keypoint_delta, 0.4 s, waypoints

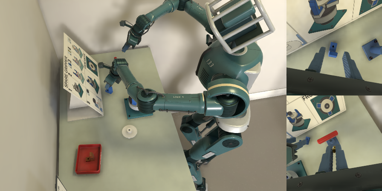R -111 946 1120, -51 86 4, 8 -1 100, 9. L -195 1071 970, -36 91 21, 49 -1 87, 41. Base. Camera 2006, 0 77 64, 100 1 0

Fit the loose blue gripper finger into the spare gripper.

R500500500500500509499500492 L500544499501499500501499500 B500500500
